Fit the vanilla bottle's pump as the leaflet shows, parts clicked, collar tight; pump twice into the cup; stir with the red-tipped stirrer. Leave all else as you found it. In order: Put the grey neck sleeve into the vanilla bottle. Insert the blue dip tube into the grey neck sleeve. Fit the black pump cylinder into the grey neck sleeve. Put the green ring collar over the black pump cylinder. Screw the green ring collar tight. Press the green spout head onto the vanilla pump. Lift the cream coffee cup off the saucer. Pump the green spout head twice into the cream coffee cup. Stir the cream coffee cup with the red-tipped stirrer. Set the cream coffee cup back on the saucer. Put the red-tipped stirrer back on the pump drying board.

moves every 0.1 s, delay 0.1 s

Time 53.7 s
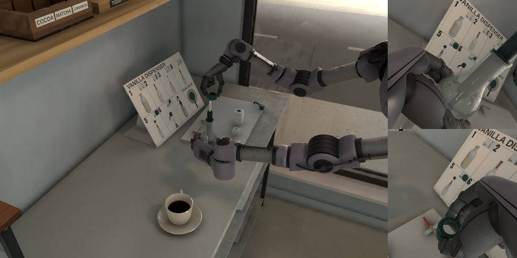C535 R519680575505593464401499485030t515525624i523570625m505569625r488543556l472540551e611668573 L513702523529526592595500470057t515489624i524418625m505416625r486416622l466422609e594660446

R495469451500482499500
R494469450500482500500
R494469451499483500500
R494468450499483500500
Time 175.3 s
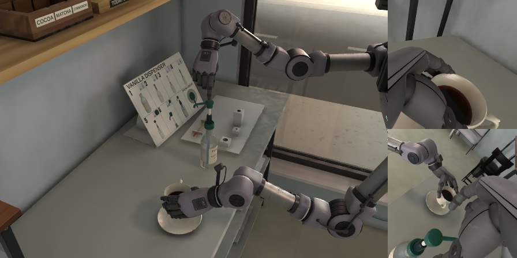C535 R512645516500600500474500403045t515505623i524587623m505544575r489540566l473538559e588626529 L486701451461557572588500548084t514503625i525401626m505406626r485409621l463410609e605698421

R499503500t500505493i500495493 L496482539501515501500
R500504500t500504493i500495493 L497483537501514500500
R500504500t500504493i500495493 L497483536501515500500
R500503500t500505493i500495494 L497483537501515500500
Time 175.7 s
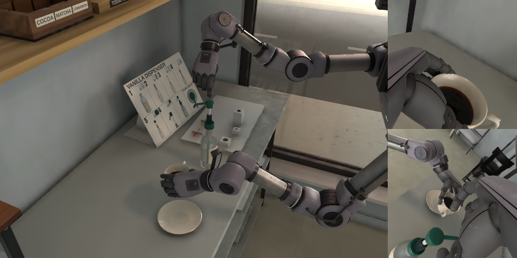C535 R512646516500600500474500403035t515512613i524579613m505544575r489540566l473538559e588627529 L486695468477556580596500528084t515503625i525401626m505406626r485409621l463410609e598694428

R500503500t500505495i500495497 L496483537500515500500
R500503500t500505497i500496499 L497483537500514500500
R500503500t500504499i500495500 L496483537501515501500t501485503i500510502
R499503500t500505500i500495500 L496484536501514501500
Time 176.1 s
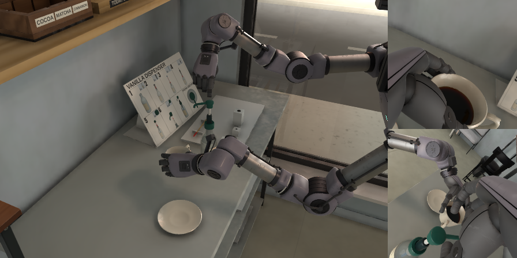C535 R512648517500600500474500403026t515518608i523573610m505544575r489540566l473538559e589628529 L485688484494555583600500507086t515504625i525401626m505406626r485409621l463410609e590688435

R499503500t500506500i500495500 L496483536501514500500
R500503500i500495500 L497483538501515500500i500509502m499512500
R500503501i500495500 L497483538501515500500
R500503500t500502500i500495500 L497484536500514500500
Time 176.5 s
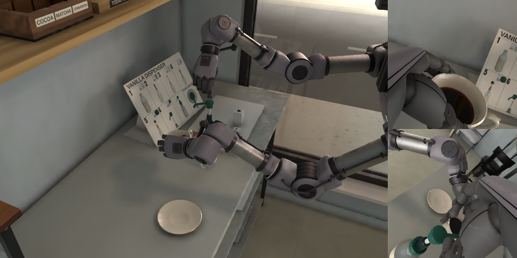C535 R512649517500600500474500403017t516524608i523567610m505544575r489540566l473538559e589630529 L485682499512554583599500485089t514506625i525400626m505405626r485409621l463410609e581678443

R500503500t500502500i500495500 L499485533500512501500t501482503i500511502m499513499
R500503500t500503500i500495500 L505488526500509501500
R500504500t500503500i500495500 L512492519500506500500
R500504500t500504500i500495500 L518497511500503500500
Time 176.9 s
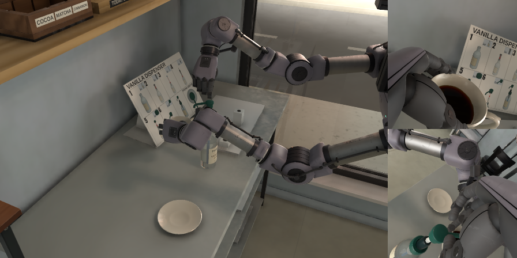C535 R512650517500600500474500403010t516527608i522560610m505544575r489540566l473538559e589631529 L488677511523555581596501472087t514505625i525400626m505405626r485409621l463410609e578672448

R500504500t500504500i500495500 L520498506
R500503500t500504500i500495500 L513500502
R500503500t500504500i500495500 L504499501
R499502500t500504500i500495500
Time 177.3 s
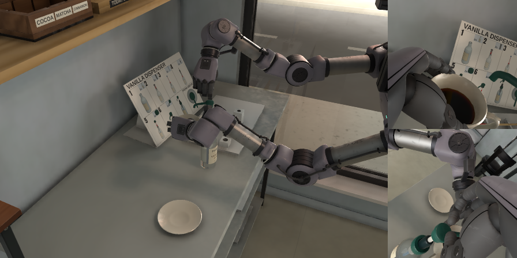C535 R513652517500600500474500403002t516532609i521554610m505544575r489540566l473538559e589632529 L494677512524555580596501471087t514505625i525401626m505405626r485409621l463410609e582676450

R499503500t500504500i500496500 L499498500
R500503500t500505500
R500503500t500505500
R500502500t500505500
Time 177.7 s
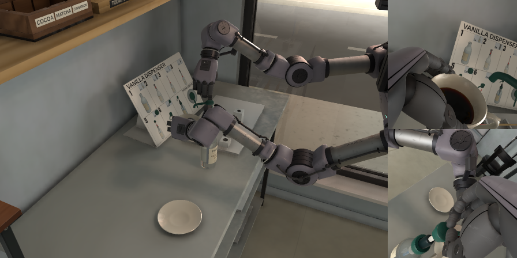C535 R512653517500600500474500403000t516537609i521550610m505544575r489540566l473538559e589632529 L493677512524554580596501471087t514505625i525401626m505405626r485409621l463410609e582676450

Rt500505500
Rt500501499i500499499
Rt500502498i500497498m500500498r500500498l500500499
Rm500500497r500500497l500500498
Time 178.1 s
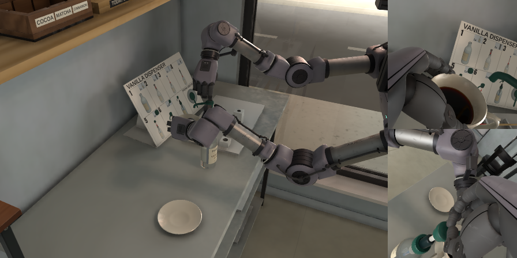C535 R513653517500600500474500403000t515539608i521550610m505544574r489540566l473538559e589633528 L493677512524554580596501471087t514505625i525401626m505405626r485409621l463410609e582676450

Ri500497498m500500497r500500497l500500497
Rm500500497r500500497 Lt502484502i500510502m499513499
Rm500500497r500501498l500500498 L500499501i500510502m499513499
Rr500501498 Li500510502m499513499
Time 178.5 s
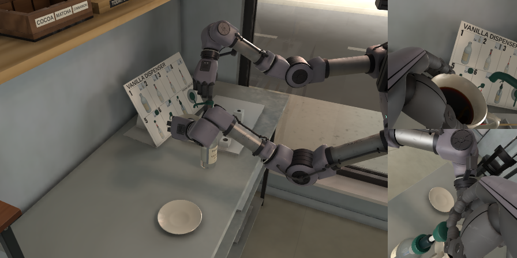C535 R512653517500600500474500403000t515540608i521550609m505544570r489541562l473538556e589633528 L493677512524554580596501471085t515503625i525401626m505406626r485409621l463410609e582676450

Li500510502m499513499
Rm500500499 Li500510501m499512499
Li500509501m499512499
R500503500 Li501508501m499512499
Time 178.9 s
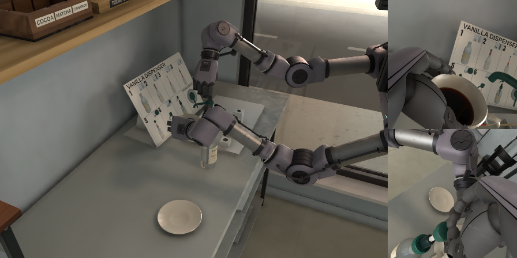C535 R512653517500600500474500403000t515540608i521550609m505544568r488541561l473538555e589633528 L493677513524554580596501471084t515503625i525403626m505407626r485409621l463410609e582676450

R500508500 Li501508502m499512499
R500512500 Li501508502m499512499
R499515500 Li501508502m499512499
R499516500 Li501509501m499512499
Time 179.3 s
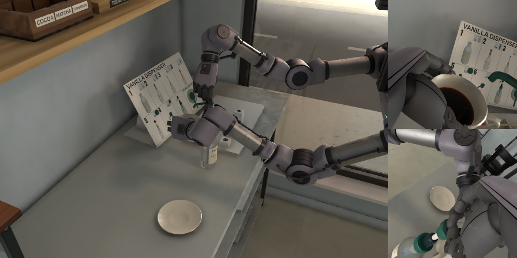C535 R512657517499600500474500403000t515539607i521549609m505544568r488541561l473538555e590635528 L493676513524554580596501471084t515503625i525402626m505407626r485409621l463410609e582676450

R500521500t501507498i499494497 Li501509501m499512499
R501523500t502511495i499490494m500500499r500500499l500501499 Li501509501m499512499
R501522500t502512495i499489494m500500497r500501497l500501498 Li501508502m499512499
R501520500i499490494 Li501508502m499512499
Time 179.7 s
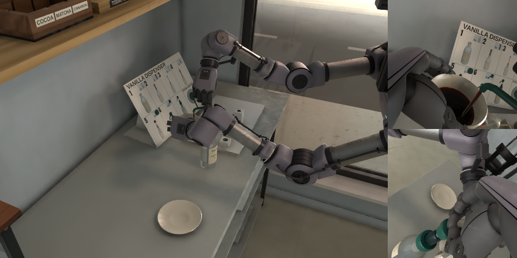C535 R512662517499600500474499403000t515540606i521548608m505544567r488542559l473539554e590638528 L493676513524554580596501471084t515503625i525402626m505407626r485409621l463410609e582676450

R501517500m500500497r500501497l500501498 Li501508502m499512499
R501514501m500501498l500501498 Li501509501m499512499
Rm500501498 Li501509501m499512499
R502508501 Li501508501m499512499
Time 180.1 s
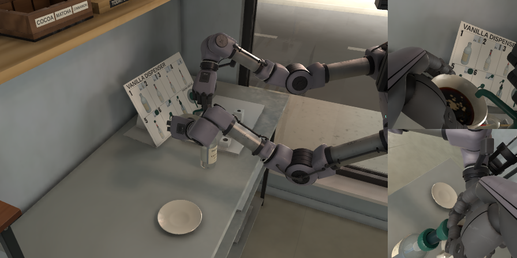C535 R512664517499600500474499403000t515540606i521548607m505545564r488543557l472540552e590639528 L493676513524554580596501471084t515503625i525403626m505407626r485409621l463410609e582676450

R502498500l500500499 Li501508502m499512500
R502488500 Lt501485502i501508502m499512499
R500482501r500501499 Li501508502m499512499
R500484501 Li501509502m499512499
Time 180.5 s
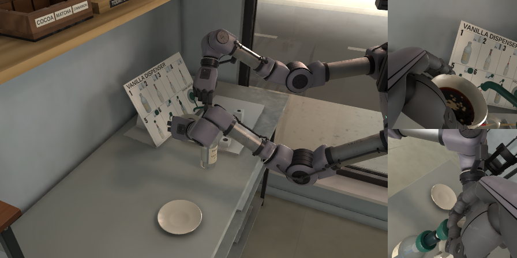C535 R512658517500600500474500403000t515541607i521548608m505545563r488543556l472540551e590636528 L493677513524554580596501471084t515503625i525402626m505407626r485409621l463410609e582676450

R500489500 Li501509502m499512499
R501495500 Li501509502m499512499
R500498500 Li501509502m499512499
R499504500 Li501510502m499512499
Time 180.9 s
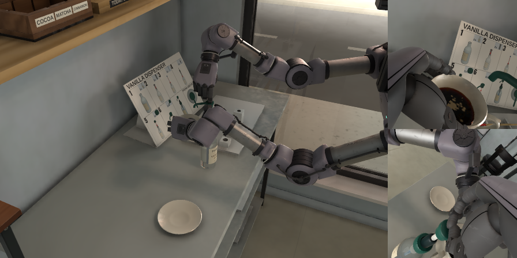C535 R513655517500600500474500403000t514542607i521548608m505545563r488543556l472540551e589634528 L493676513524554580596501471084t515503625i525401626m505407627r485409621l463410609e582676450

R499512500 Li501510502m499512499
R500517500 Li501510502m499512499
R501521500 Li501510502m499512499
R501523500 Li501509502m499512499
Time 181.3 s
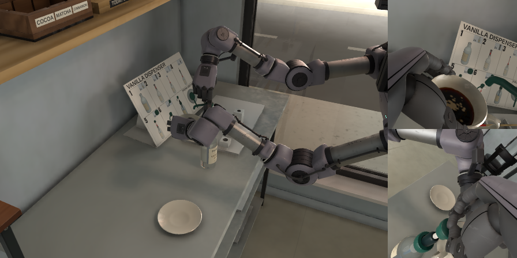C535 R512660517499600500474499403000t514541607i521548608m505545563r488543556l472540551e590637528 L493676513524554580596501471084t515503625i525401626m505407627r485409621l463410609e582676450

R501522500 Li501509502m499512499
R501520500 Lt500485503i501510502m499512499
R501517500 Li501510502m499511499
R501514500 Li501509501m499511499
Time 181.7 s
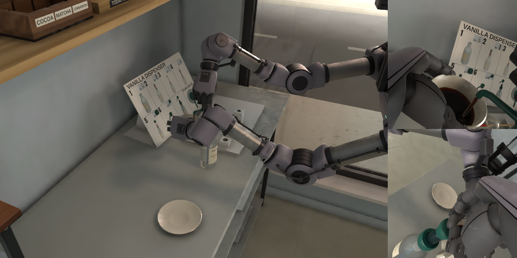C535 R512664516499600500474499403000t514541606i521548608m505545563r488543556l472540551e590639528 L493676513524554580596501471088t513507624i525401626m505406627r485409621l463410609e582676450

Lt502483503i502509501m499511499
R502508501 Li501509501m499512499
R502498501 Li501509502m499513499
R501488500 Lt502484503i501509502m499513499
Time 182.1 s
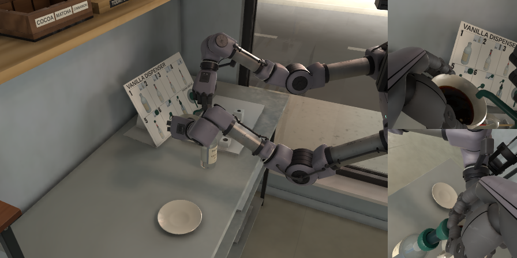C535 R512663517500600500474499403000t514541606i521548608m505545563r488543556l472540551e590639528 L493677513524554580596501471086t514505625i525401626m505406626r485409621l463410609e582676450

R500482500 Li501509502m499513499
R501484500 Li501509502m498513499
R501488501 Lt502483503i501509502m498512499
R500495500 Li501509502m498512499
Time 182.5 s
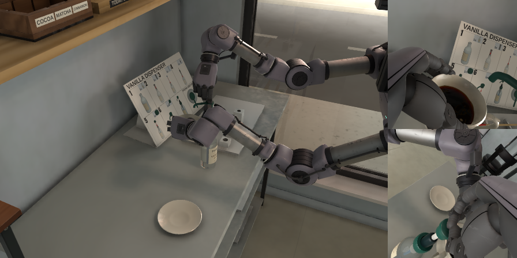C535 R513656517500600500474500403000t514542607i521548608m505545563r488543556l472540551e589635528 L493677513524554580596501471088t514506625i525400626m505406626r485409621l463410609e582676450

R499496500 Li501510502m498513499
Li501510502m498513499
Li501510502m498513499
Li501510502m498513499
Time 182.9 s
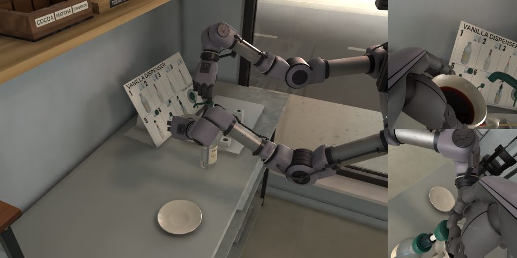C535 R512655517500600500474500403000t514542607i521548608m505545563r488543556l472540551e589634528 L493676513524554580596501471086t515505625i525401626m505406626r485409621l463410609e582676450

Li502510502m498513499
R500500500t503510495i499491494m500501499l500501500 Li502510502m498513499
Rt502504498i500496497m500501497r500501498l500501498 Li502510502m498513499
Rt501499500i500500499m500501498r500500499l500501499 Li502510502m498513499
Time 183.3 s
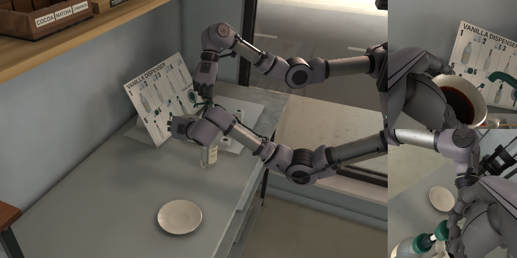C535 R512655517500600500474500403000t514542607i521548609m505546562r488544555l472541550e589634528 L493676513524554580596501471086t515505625i525401626m505406626r485409621l463410609e582676450

Ri500501500m500499502r500499502l500499501 Li502510502m498513499
Rm500498505r500498504l500498503 Li502510502m498513499
Rm500499505r500498504l500498504 Li502510502m498513499
Li502510502m498513499
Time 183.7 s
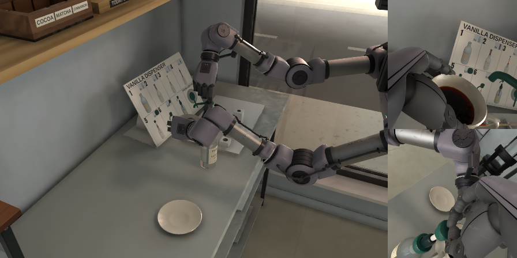C535 R512655517500600500474500403000t514540608i521550609m505544565r488542558l473539552e589634528 L493676513524554580596501471086t515505625i525401626m505406626r485409621l463410609e582676450

R500493503500502500500t500497500i500503500m500500503r500499502l500500502 Li502510502m498513499
R500484508500506500500t500489502i501512501m500499505r500499504l500499504 Li502510502m498513499
R500486515500511500500t501484501i502519501m500500506r500499506l500499505 Li502510502m498513499
R501496520500516500500t501485501i502517500m500500505r500499505l500499504 Li502510502m498512499
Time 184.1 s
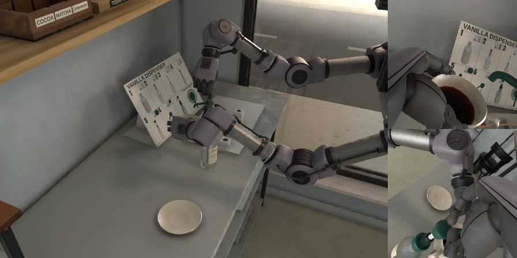C535 R513650520500600500466500406008t515530609i522562610m505544571r489540563l473538557e589634530 L493676513524554580596501471086t515505625i525401626m505406626r485409621l463410609e582676450

R501504523500518500500i501509500m500500503r500500503 Li502510502m498512499
R501505525500519500500t500497500l500500501 Li502510502m498513499
R501506525500519500500 Li502510502m498513499
R501507525500520499500 Li502510502m498513499
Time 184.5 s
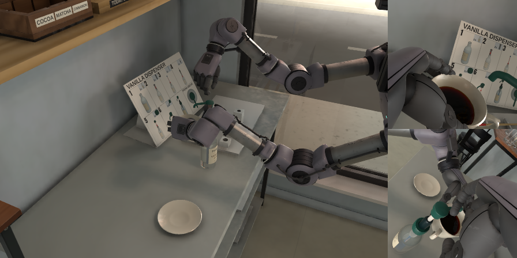C535 R513652530499600499442499418021t515522609i523571610m505544574r489540566l473538559e591643532 L493676513524554580596501471086t515505625i525401626m505406626r485409621l463410609e582676450

R501508524501519499500 Li502510502m498512499
R501509524501519500500t500501500 Li502510502m498512499
R501511524500519500500 Li502510502m498513499
R501514525500520500500 Li502510502m498513499
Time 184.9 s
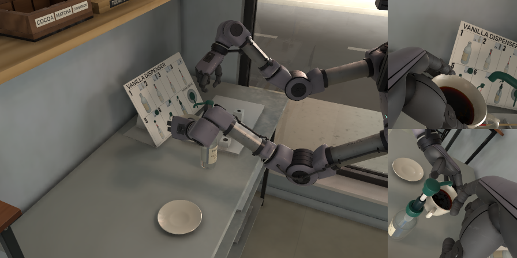C535 R514656540500600500422500438020t515522609i523571610m505544574r489540566l473538559e594651534 L493676513524554580596501471086t515505625i525401626m505406626r485409621l463410609e582676450

R501514524501519500500 Li502510502m498513499
R501516524501519500500 Li502509502m498512499
R501517524500519500500 Li502509502m498512499
R501518525500519500500 Li502510502m498513499
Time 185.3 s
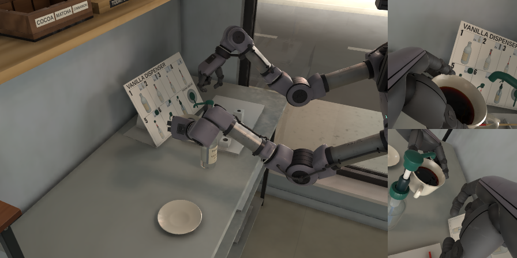C535 R515663550500600500408500462020t515523609i523571610m505544574r489540566l473538559e597658536 L493677513524554580596501471086t515505625i525400626m505406626r485409621l463410609e582676450

R501519525501520500500 Li502510502m498513499
R501520524501519500500 Li502510502m498513499
R501521524500519500500 Li502510502m498512499
R501522524500519500500 Li502510502m498512499
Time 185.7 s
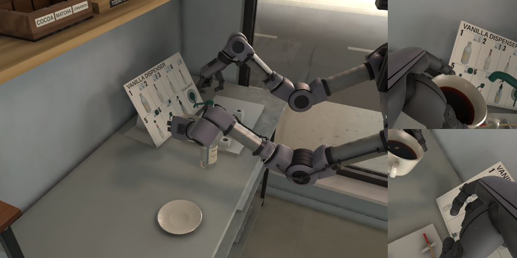C535 R516671560500600499401500489020t515523609i523571610m505544574r489540566l473538559e601664537 L493677512524554580596501471086t515505625i525401626m505406626r485409621l463410609e582676450

R501523525501519500500 Lt501484503i502510502m498512499
R501524524501519500500 Li502510502m498512499
R501526524501520500500 Li502509502m498512499
R502527524500519500500 Lt501483503i502509502m498512499
